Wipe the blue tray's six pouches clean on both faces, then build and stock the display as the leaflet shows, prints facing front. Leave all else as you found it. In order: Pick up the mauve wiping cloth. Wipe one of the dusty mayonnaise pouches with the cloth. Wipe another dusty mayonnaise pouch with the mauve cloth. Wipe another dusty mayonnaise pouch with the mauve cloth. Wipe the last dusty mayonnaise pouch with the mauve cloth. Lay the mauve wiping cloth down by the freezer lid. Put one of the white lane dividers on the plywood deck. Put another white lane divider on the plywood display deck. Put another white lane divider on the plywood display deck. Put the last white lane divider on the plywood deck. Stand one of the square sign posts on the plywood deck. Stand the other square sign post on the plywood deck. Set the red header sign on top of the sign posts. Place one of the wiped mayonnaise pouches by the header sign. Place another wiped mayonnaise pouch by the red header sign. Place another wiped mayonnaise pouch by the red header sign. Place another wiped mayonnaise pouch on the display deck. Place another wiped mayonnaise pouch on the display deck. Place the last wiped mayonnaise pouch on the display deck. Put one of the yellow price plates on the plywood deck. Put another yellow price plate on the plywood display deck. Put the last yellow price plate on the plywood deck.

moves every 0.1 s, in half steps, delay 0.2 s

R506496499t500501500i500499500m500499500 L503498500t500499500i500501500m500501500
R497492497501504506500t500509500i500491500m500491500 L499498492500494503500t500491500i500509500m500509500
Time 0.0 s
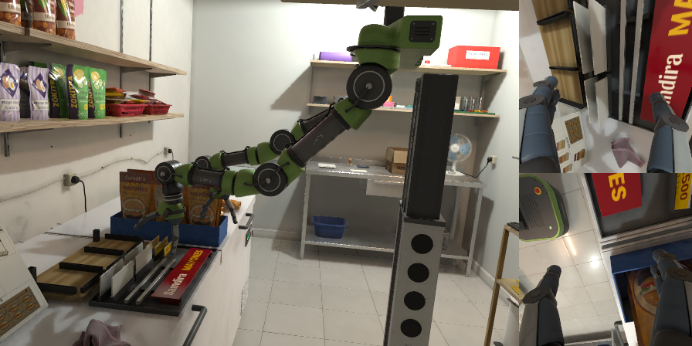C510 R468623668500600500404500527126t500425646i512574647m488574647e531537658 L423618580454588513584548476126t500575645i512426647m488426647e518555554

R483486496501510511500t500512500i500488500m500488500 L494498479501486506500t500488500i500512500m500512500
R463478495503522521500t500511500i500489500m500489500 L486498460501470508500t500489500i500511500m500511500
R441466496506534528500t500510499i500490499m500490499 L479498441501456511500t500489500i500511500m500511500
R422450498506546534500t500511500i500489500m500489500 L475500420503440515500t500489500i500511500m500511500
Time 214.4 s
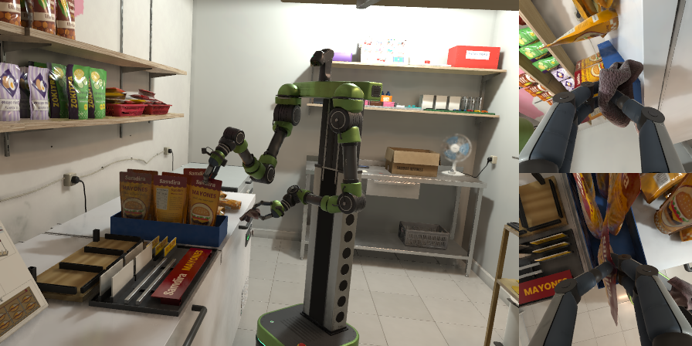C510 R450590696460591513530500595000t500500643i512509649m488510651e514589766 L506635753402507480515590458000t500511645i512493647m488495647e617607709

hold
hold
hold
hold
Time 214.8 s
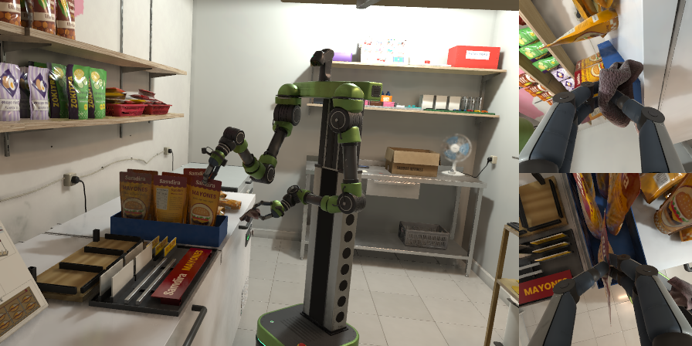C510 R450590696460591513530500595000t500497644i512507647m488508650e514589766 L506635753402507480515590458000t500511645i512493647m488495647e617607709

hold
hold
hold
hold
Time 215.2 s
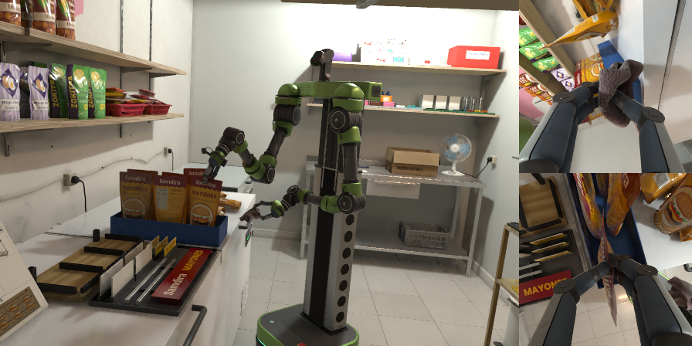C510 R450590696460591513530499595000t500498643i512508648m488510650e514589766 L506635753402507480515590458000t500511645i512493647m488495647e617607709

hold
hold
hold
hold
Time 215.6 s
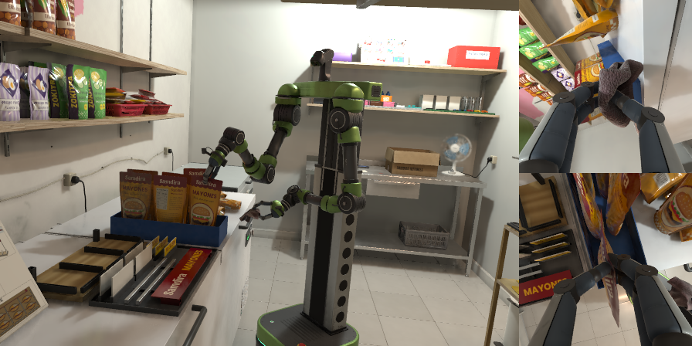C510 R450590696460591513530499595000t500498643i512508648m488510650e514589766 L506635753402507480515590458000t500511645i512493647m488495647e617607709

hold
R504500501
R503506500
R503512500
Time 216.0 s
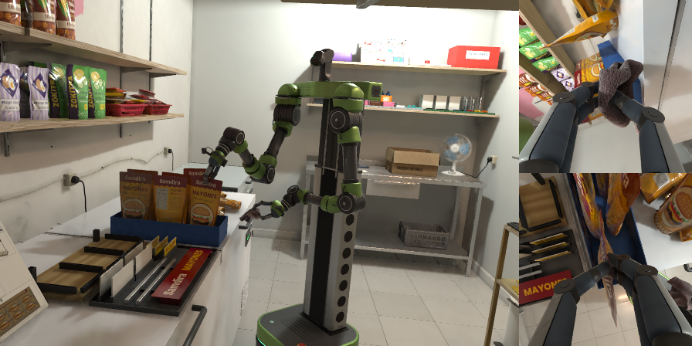C510 R450590696460591513530499595000t500499643i512508648m488509650e514589766 L506635753402507480515590458000t500511645i512493647m488495647e617607709

R503514500
hold
hold
hold
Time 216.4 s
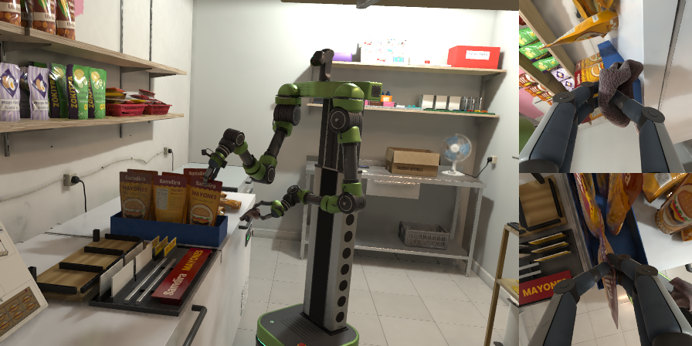C510 R450592695460591513530500595000t500499643i512508648m488509650e515590766 L506635753402507480515590458000t500511645i512493647m488495647e617607709

hold
hold
hold
R502506501t500511495i500486493m500479489
Rt500498499i500499497m500493494
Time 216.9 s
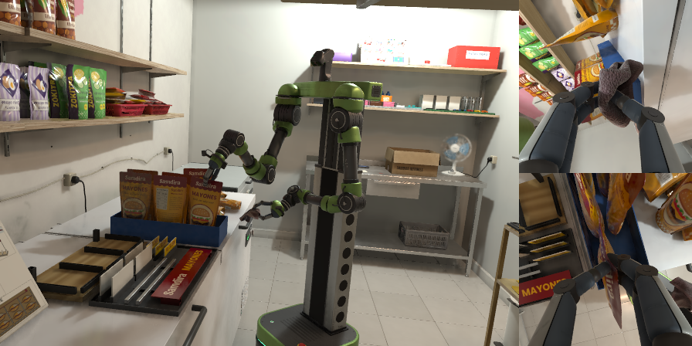C510 R450592695460591513530500595000t500498643i512508648m488511651e515590767 L506635753402507480515590458000t500511645i512493647m488495647e617607709

Rt500485501i500515499m500510496
Rt500480501i500520499m500517497
Rt500474501i500522500m500520498
Rt500484501i500513500m500513500
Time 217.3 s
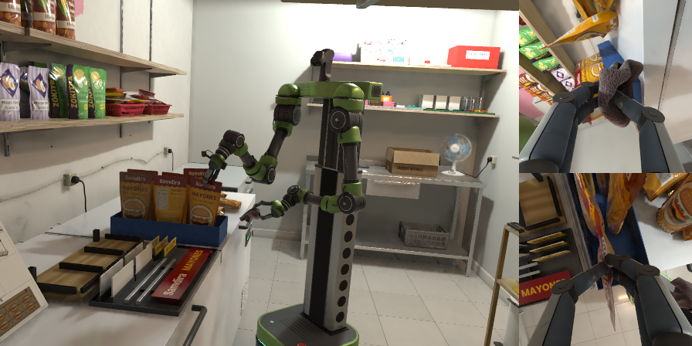C510 R450593695460591513530500595005t500490644i512512646m488512647e515590767 L506635753402507480515590458000t500511645i512493647m488495647e617607709

Ri500505501
Rt500499500
Ri500499500
hold
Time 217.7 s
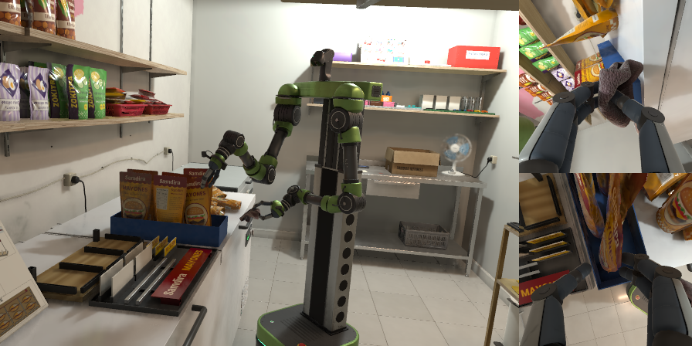C510 R450593695460591513530500595041t500471645i512529647m488528647e515590767 L506635753402507480515590458000t500511645i512493647m488495647e617607709

hold
hold
hold
hold
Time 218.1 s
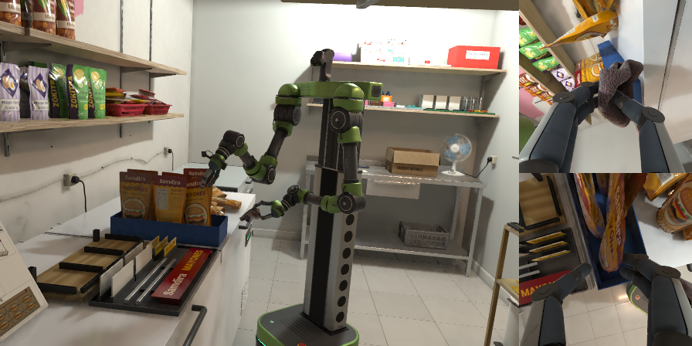C510 R450593695460591513530500595040t500471645i512528647m488528647e515590767 L506635753402507480515590458000t500511645i512493647m488495647e617607709

hold
hold
hold
hold
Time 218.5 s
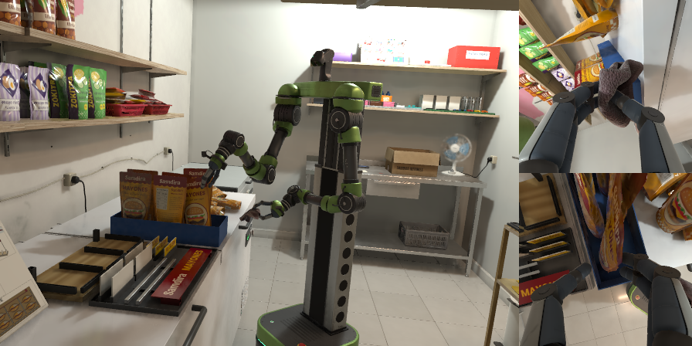C510 R450593695460591513530500595040t500471645i512528647m488528647e515590767 L506635753402507480515590458000t500511645i512493647m488495647e617607709

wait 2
R505492504
R506486505
R508482506
R508482506
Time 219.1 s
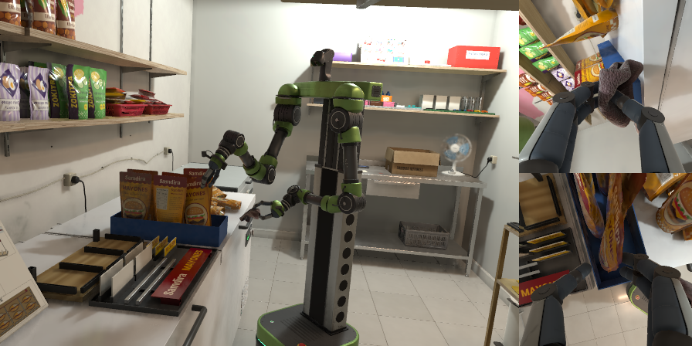C510 R450593696460591513530500595040t500471645i512528647m488528647e515590767 L506635753402507480515590458000t500511645i512493647m488495647e617607709

R508486506
hold
hold
hold
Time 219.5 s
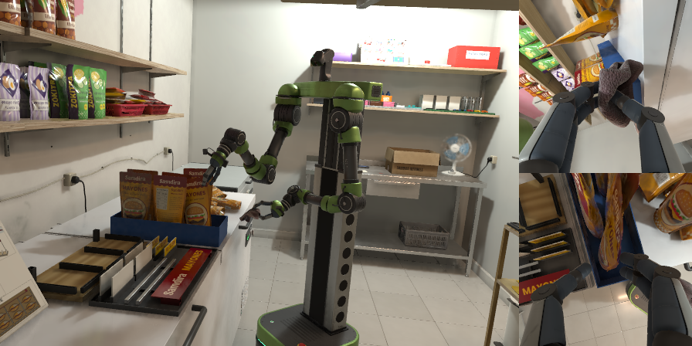C510 R451590696460591513530500595040t500471645i512528647m488528647e515590766 L506635753402507480515590458000t500511645i512493647m488495647e617607709

hold
hold
hold
hold
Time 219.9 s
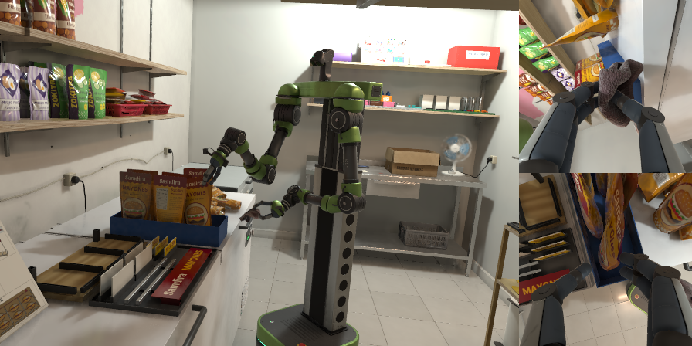C510 R451590696460591513530500595040t500471645i512528647m488528647e515590766 L506635753402507480515590458000t500511645i512493647m488495647e617607709

hold
R497506500t500501500i500499500m500498500
R494514498t500505499i500496499m500495499
R490518500498502499500t500504500i500495500m500495500
R487518503498502496500t500501500i500499500m500499500
R484514507497504495500t500506499i500495499m500495499
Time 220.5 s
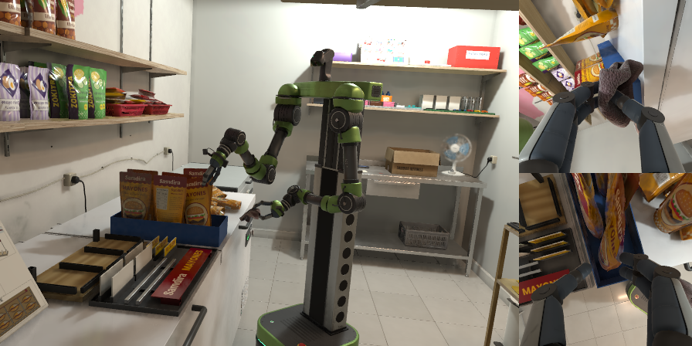C510 R451592696460591513530500595035t500473645i512527646m488526646e515590767 L506635753402507480515590458000t500511645i512493647m488495647e617607709

R482510509498504493500t500501501i500498500m500499500
R483506512498504493500t500503499i500497499m500496499
R483506512498504493500t500499501i500500501m500501501
R483504512496506492500
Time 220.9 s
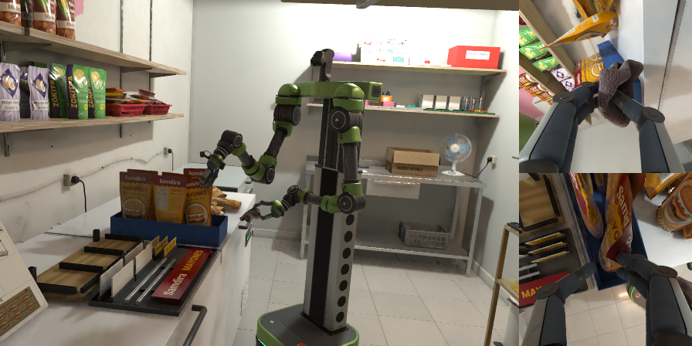C510 R448594697464592513533500595028t500477645i512523646m488522646e513590767 L506635753402507480515590458000t500511645i512493647m488495647e617607709

R481504510496506492500
R481504510496506492500
R481506513498506493500m500501500
R481506513498504493500
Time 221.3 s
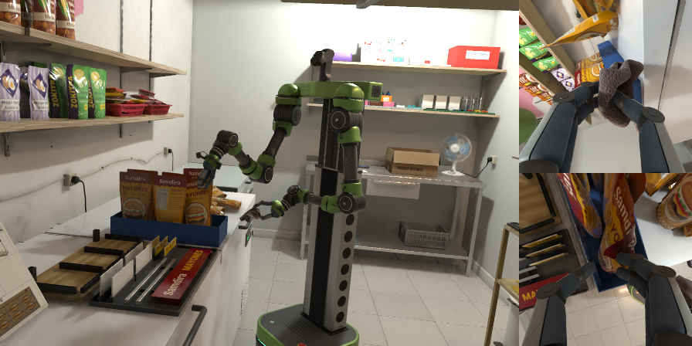C510 R445595698468594512535500594030t500476645i512523647m488522647e510589768 L506635753402507480515590458000t500511645i512493647m488495647e617607709

R483506512496504492500
R481504513495506493500m500501500
R483504512495506493500
R488502508
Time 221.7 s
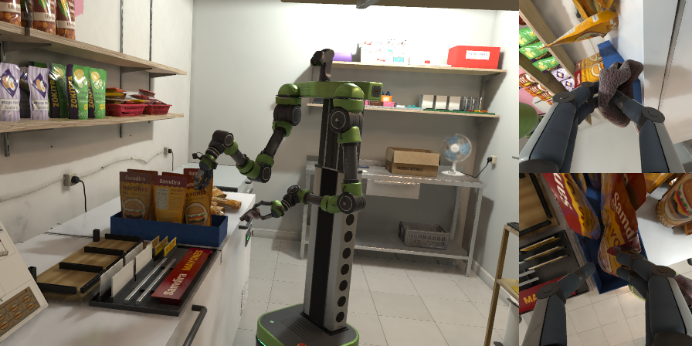C510 R442597700473595512538499592030t500476645i512523647m488523647e508588768 L506635753402507480515590458000t500511645i512493647m488495647e617607709

hold
hold
hold
hold
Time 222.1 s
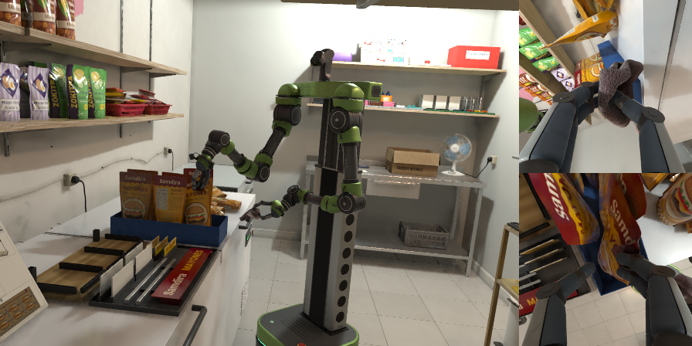C510 R440597701475596511540500592030t500476645i512523647m488523647e507588769 L506635753402507480515590458000t500511645i512493647m488495647e617607709

hold
hold
R502500501
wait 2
R507490498
R512480495
R515470491
R518468491t500496500i500504500m500504500
R516466493t500493500i500507500m500507500
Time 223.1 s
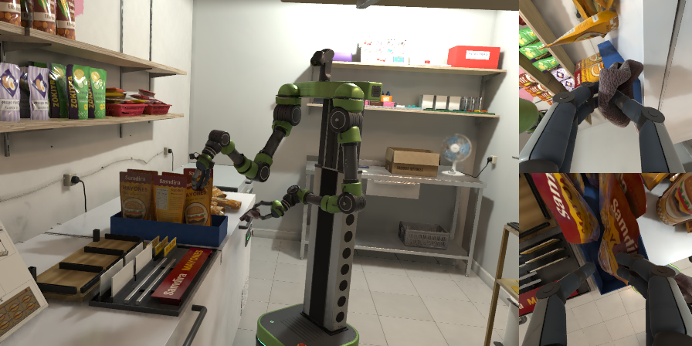C510 R441596700475596511540500592030t500476645i512523647m488523647e507587768 L506635753402507480515590458000t500511645i512493647m488495647e617607709

R515466494m500506500
R508458499500500497500
R505448504
R500442510498500496500
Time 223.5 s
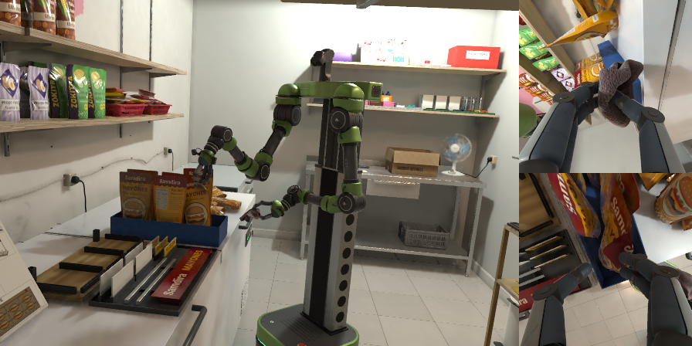C510 R443590699475596511540500592042t500470646i512529647m488529647e506585765 L506635753402507480515590458000t500511645i512493647m488495647e617607709

R498440512
R497442513498500496500
R498450512
R499466507
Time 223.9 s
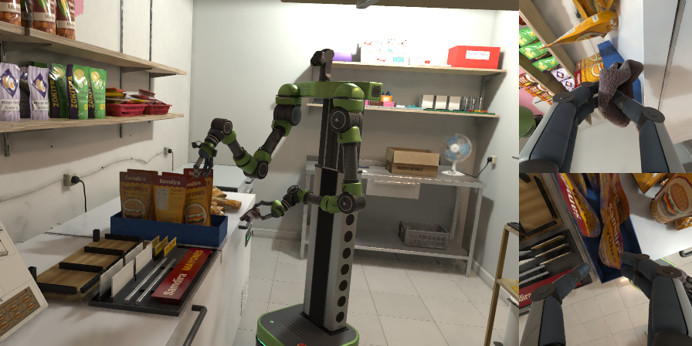C510 R443581700477597510540500592043t500469645i512530647m488530647e503582763 L506635753402507480515590458000t500511645i512493647m488495647e617607709

R501482506
hold
hold
hold
